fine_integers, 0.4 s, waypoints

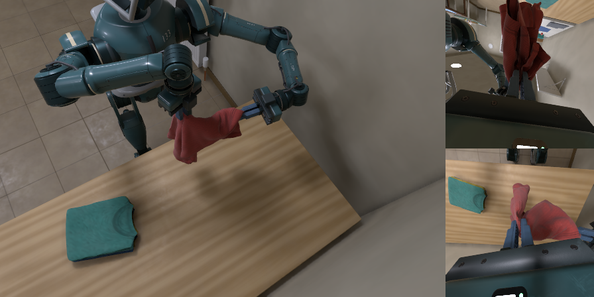R 431 -49 1284, 0 0 -100, -29 96 0, 7. L 481 123 1212, -16 -98 -8, 99 -16 0, 5. Base. Camera 846 -243 2010, -33 29 -90, 53 85 8
43063,-4935,128429,4547,-31041,5,727,48114,12276,121242,13911,11807,-12897,536,0,0,0

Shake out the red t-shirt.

43192,-4437,129282,5867,-31082,-84,734,49015,10394,117335,13846,11846,-12836,705,37,43,2
